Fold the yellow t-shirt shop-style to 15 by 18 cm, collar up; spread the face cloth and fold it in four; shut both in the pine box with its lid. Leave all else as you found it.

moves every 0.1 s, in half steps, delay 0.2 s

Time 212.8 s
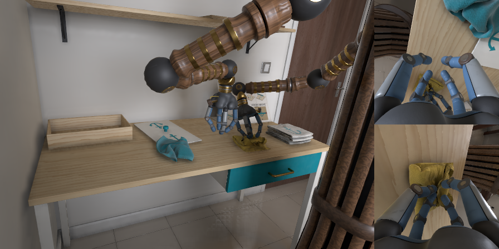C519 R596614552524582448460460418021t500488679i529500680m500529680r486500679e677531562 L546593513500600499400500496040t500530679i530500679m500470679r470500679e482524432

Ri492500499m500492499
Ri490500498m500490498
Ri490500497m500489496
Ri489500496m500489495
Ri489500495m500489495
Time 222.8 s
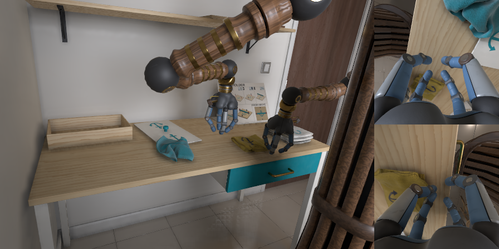C519 R617616521493598516464513407034t500488679i542500679m500542679r487500679e716537552 L546593513500600499400500496040t500530679i530500679m500470679r470500679e482524432

R502470507491500494500
R497468512490500494500
R495468513489500496500e498496506
R496468516489500496500
R495468517489500496500
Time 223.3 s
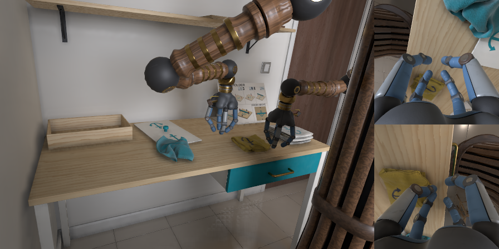C519 R617608522497600509465507407034t500488679i542500679m500542679r487500679e716535554 L546593513500600499400500496040t500530679i530500679m500470679r470500679e482524432

R493468517489500496500
R493470517
R494472515
R494472515
R495472517
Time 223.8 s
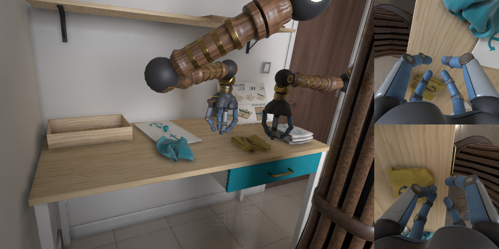C519 R615599527500600500465500406034t500488679i542500679m500542679r487500679e715532556 L546593513500600499400499496040t500530679i530500679m500470679r470500679e482524432

R495474517
R495480513
R496484511
R497486507
R498490506
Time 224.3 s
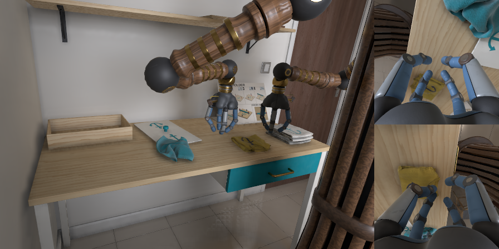C519 R613593531500600500465500406034t500488679i542500679m500542679r487500679e713530559 L546593513500600499400499496040t500530679i530500679m500470679r470500679e482524432

R499494502
R502498501
hold
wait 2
B501502503
B505507512
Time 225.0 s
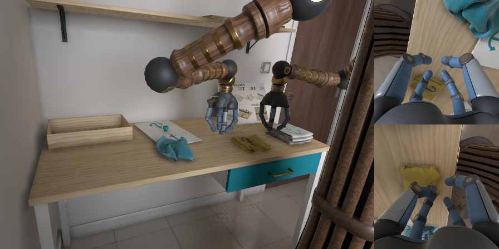C519 R613591533500600500465500406034t500488679i542500679m500542679r487500679e713529560 L546593513500600499400500496040t500530679i530500679m500470679r470500679e482524432

B510514525
B515522539
B520529550
B523535559
B525539566
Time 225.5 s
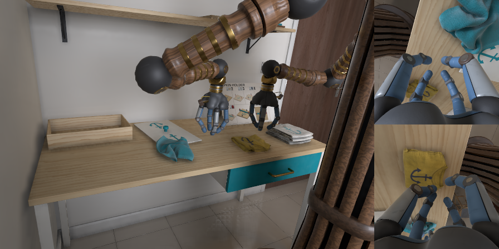C519 R595591531499600500474500404034t500488679i542500679m500542679r487500679e696529566 L531593506499600499401499487039t500530679i530500679m500470679r470500679e476524422

B527542571
B527543573
L503498497 B527542573
B526540570
B524537565
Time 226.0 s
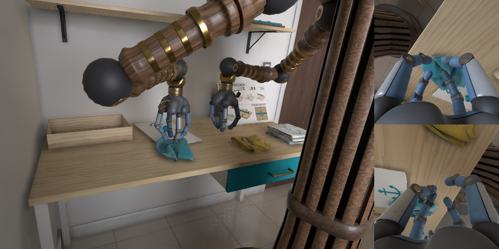C519 R542591517500600500500500400034t500488679i542500679m500542679r487500679e634529578 L487593476500600499408499461039t500530679i530500679m500470679r470500679e457524382

R504498500500500500500 B521533557
B518527547
B514520536
B509513523
B504506510
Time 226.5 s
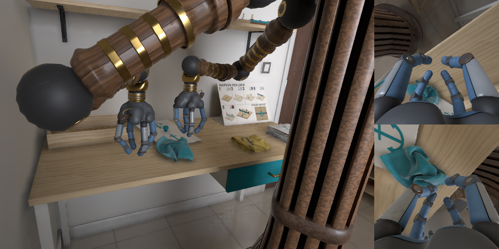C519 R504591495500600501522500402034t500488679i542500679m500542679r487500679e576529574 L458593443500600500418500442039t500530679i530500679m500470679r470500679e450524342

hold
hold
hold
hold
hold
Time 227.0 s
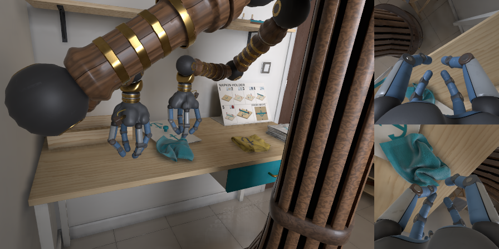C519 R500591493500600500525500403034t500488679i542500679m500542679r487500679e566529572 L456593439500600499420499440039t500530679i530500679m500470679r470500679e450524335

hold
hold
hold
R500498504500502500500t500491500i486500500m500487500r490500500 L507498505t500498500i498500500m500503500r503500500
R498500510500504500500t500484500i488500500m500488500r483500500 L511498511500502500500t500497499i496500499m500504499r504500499
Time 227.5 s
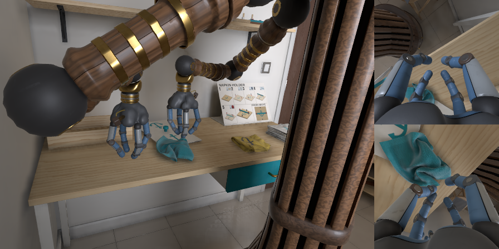C519 R499591492500600500525500403034t500488679i542500679m500542679r487500679e565529572 L456593439500600499420500440039t500530679i530500679m500470679r470500679e449524335

R493500519500508500500t500484500 L520500521t500489495i484500493m500516493r516500493
R488500530500512500500t500491500i496500499 L529500531500504500500t500497500i497500500m500503500r503500500
R485500539500516500500 L538500541500506500500t500494498i491500496m500510496r510500496
R480500546499518502500 L544500547500508500500t500504502i505500503m500495503r495500503
R478500550499520502500 L547500551500508500500t500498499i497500499m500503499r503500499
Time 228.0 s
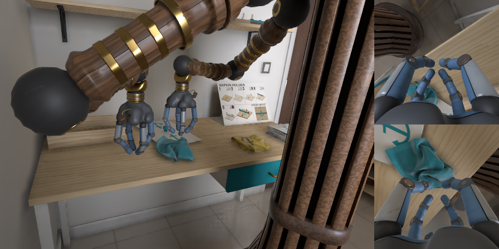C519 R497591497500600500517500401040t500471679i530500679m500530679r471500679e567528573 L460593444500600499419500442024t500523677i521500676m500480677r479500677e448526340

R478500550500520500500 L548500553502506501500t500503502i505500503m500494503r494500503
R478500550500520500500 L548500553502508501500
R477500549502522501500 L548500553500508500500
R477500549502522501500 L548500553500508500500
R477500549502520501500 L549502551502506501500
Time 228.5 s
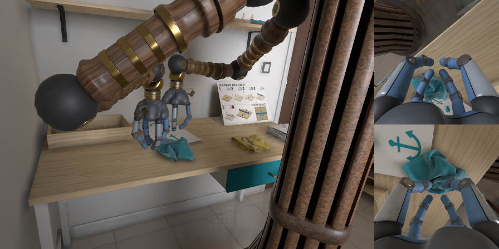C519 R490591511500600500498500400040t500471679i530500679m500530679r470500679e572528574 L473594459500600499415500448028t500524678i523500678m500477678r477500678e445530357

R478500550499520502500 L549500551502506501500
R479500548499520502500 L547500551502508501500
R477500547502520501500 L547500551502508501500
R478500545502520501500 L546500548503508499500
R481500538502516501500 L538502541501506498500
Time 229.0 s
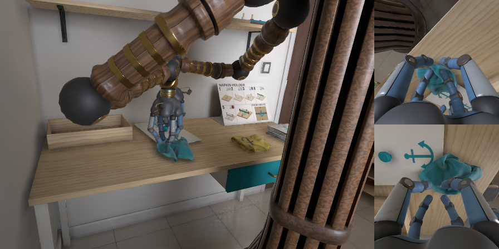C519 R483592525500600499478499402040t500471679i530500679m500530679r470500679e575528575 L485594474499600499411499454029t500525679i524500678m500476679r476500679e446534377

R486500529500512500500 L531500531502504501500
R491498518500510500500 L521500519
R496498509 L513498511503502499500
R499498502502502501500
hold
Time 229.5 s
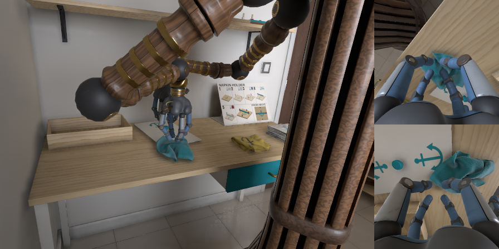C519 R479592534501600499465499406040t500471679i530500679m500530679r470500679e574528575 L493595484499600500409499458029t500525679i524500678m500476679r476500679e448536391

L501500496500500500500
hold
L501498498
hold
R500498496 L500498496
R498498495 L498498495
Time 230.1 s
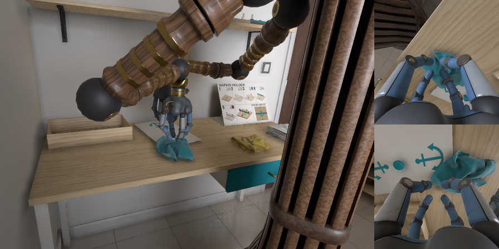C519 R479592535500600500465500406040t500471679i530500679m500530679r470500679e574528575 L494595484500600500409500458029t500525679i524500678m500476679r476500679e448536392

hold
hold
hold
R501502496 L501504498
R501516496e498516499 L501516496e500518500
R501532498e497534501 L501532496e500536500
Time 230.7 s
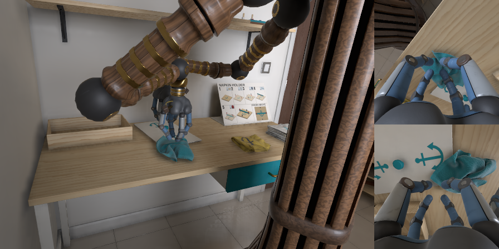C519 R478592534500600500465500406040t500471679i530500679m500530679r470500679e574528575 L493594484500600500409500458029t500525679i524500678m500476679r476500679e448536391

R501544498e498544499 L501544498e500544500
R501548498e499544497 L500550500e503542499
R501542498e499540497 L501544498e501540498
R501536496e498538499 L501536496e498538499
R501528496e497536503 L501528496e497536501
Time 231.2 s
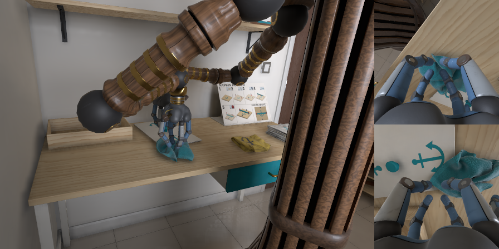C519 R478602534500600500465500406040t500471679i530500679m500530679r470500679e574536575 L494604484500600500409500458029t500525679i524500678m500476679r476500679e448545391

R501514498e497524503 L501514498e497526503
R501502498e495508502
hold
L501500496
hold
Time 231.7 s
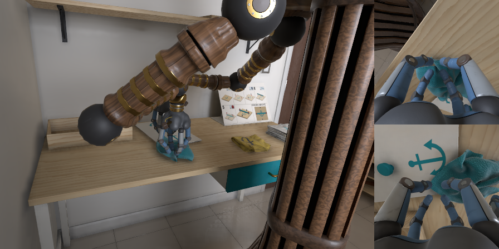C519 R478608534500600500465500406040t500471679i530500679m500530679r470500679e574544575 L493610484500600500409500458029t500525679i524500678m500476679r476500679e448553391

hold
R501502498 L501504498
R501506498 L501508498
R501510498 L501512496
R501514498 L501518496
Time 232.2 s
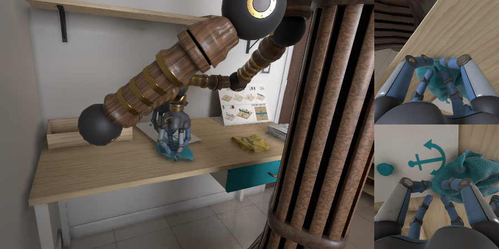C519 R478609534500600500465500406040t500471679i530500679m500530679r470500679e574544575 L493611484500600500409500458029t500525679i524500678m500476679r476500679e448553391

R501518498 L501520496
R499520497 L501522496
R498518499 L501522496
R500518500 L501520498
R501514498 L501516498
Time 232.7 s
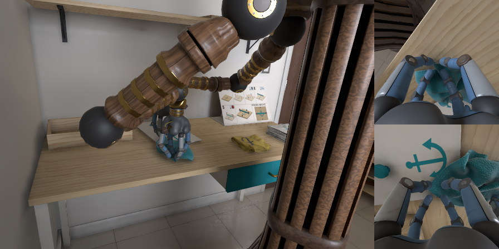C519 R478613534500600500465500406040t500471679i530500679m500530679r470500679e574545574 L494616483500600500409500458029t500525679i524500678m500476679r476500679e449554390

R501508496 L501510496
R501504496 L501504496
R501500498
hold
hold
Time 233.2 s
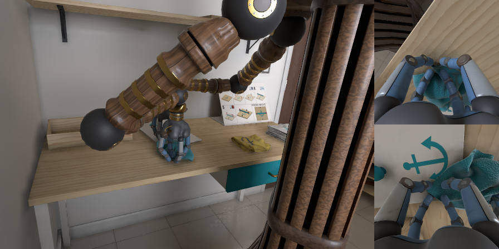C519 R478617534500600500465500406040t500471679i530500679m500530679r470500679e575547573 L494620483500600500409500458029t500525679i524500678m500476679r476500679e450555389

hold
R501500498
R501502498 L501502498
Lr499499500
R501502498
hold
hold
Lr499500501
Ri500500501
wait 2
Rt500505500i496500500m500496500r505500500 Lt500496500i496500500m500504500r503500500
Ri495500500r506500500 Lt500495500m500505500r504500500
Rt500505500i495500500m500495500r506500500 Lt500495500i496500500m500505500r504500500
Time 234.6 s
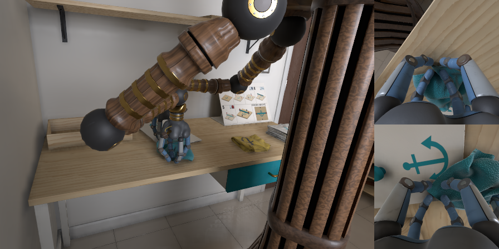C519 R478617535500600500465500406039t500471679i529500679m500529679r470500679e575547573 L494620483500600500409500458029t500525679i524500678m500476679r475500679e450555389

Rt500505500i495500500m500495500r506500499 Lt500495500i495500500m500505500r504500500
Rt500505500i495500500m500495500r506500499 Lt500495500i495500500m500505500r504500500
Rt500505500i495500500m500495500r506500500 Lt500495500i495500500m500505500r504500500
Rt500505500i495500500m500495500r505500500 Lt500495500i495500500m500506500r504500500
R501500498t500505500i495500500m500495500r505500500 Lt500495500i494500500m500506499r505500500
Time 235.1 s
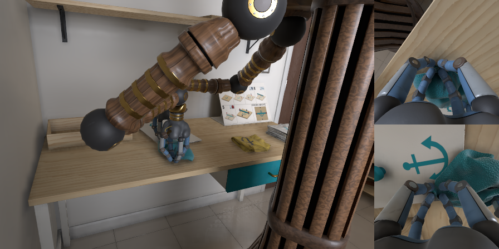C519 R478617535500600500465500406023t500479679i522500679m500522679r479500679e575547573 L494620483500600500409500458014t500517679i518500679m500483679r481500679e450555389

Rt500506500i495500500m500495500r506500500 Lt500495500i494500500m500507499r505500500
R501502498t500506500i495500500m500495500r506500500 Lt500495500i493500499m500508499r501500500
Rt500506500i494500500m500494500r507500499 Lt500494499i492499498m500508498
Rt500507499i498500499m500494499r509500498 Lt500493499i490499500m500507499
R501502498t500504498m500493499r505500498 L501502498t500492500i489498499m500504497r501500499
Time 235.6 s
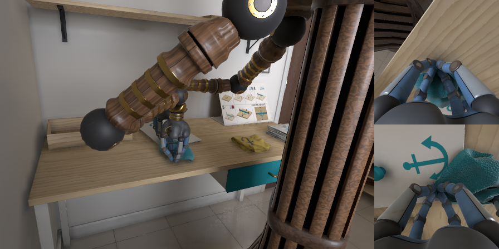C519 R478617535500600500465500406012t500486680i516500680m500517680r484500681e575547573 L494620483500600500409500458004t500511680i514502681m500487681r483500680e450555389

Rt500503498m499492499 Lt500491499i486498496m500510495r506500497
Rt500506497i494498497m499493496r510501495 Lt500484490i471499485m501529486r523500488
Rt500517491i479499488m499479486r525501485 L501502498t500475481i456500471m501544474r536500477
R503502499t500526484i467499478m499467475r537502474 Lt500469476i448501463m501552466r541500471
Rt500529479i461498471m497462469r542502467 Lt500468476m501549465
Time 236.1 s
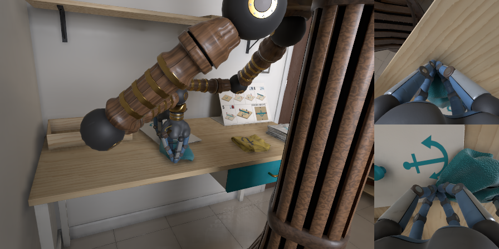C519 R478617534500600500465500406005t500489680i516502679m502513680r486498681e574547573 L494620483500600500409500458000t500508682i512500684m499488683r485501679e450555389

Rt500528480m497463471r540502469
Li449498463m501548465
L499502497
R501502498
L501504498r537496471
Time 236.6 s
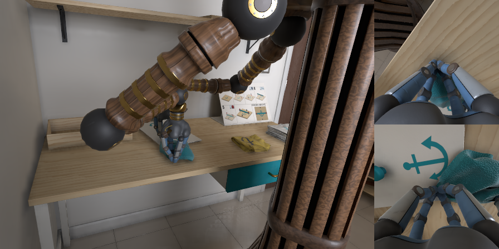C519 R478617535500600500465500406001t500491679i514503678m503511678r489498679e575547573 L494619483500600500409500459000t500510682i511502684m499492683r487504679e450555389

hold
hold
hold
hold
L499502497
hold
hold
L501504498
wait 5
R501498498 L501500498
R501494498499500502500 L501494496
R501486498501498503500 L500484494501502498500
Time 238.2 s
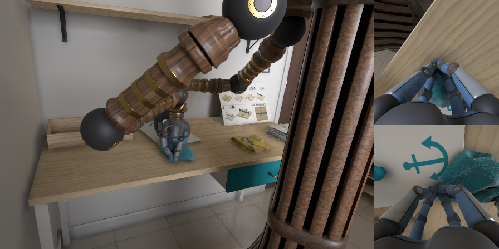C519 R478617535500600500465500406001t500491679i514503678m503511678r489498679e575547573 L494619483500600500409500458000t500511682i511502684m499493683r487504679e450555389

R500476496501496503500 L500474494
R498464495499496502500 L501464492503502499500
R497456497499496502500 L502456490503504499500
R497448497499494502500 L502448490501504496500e478474500
R496444494499492502500 L503442488501504496500e461450506
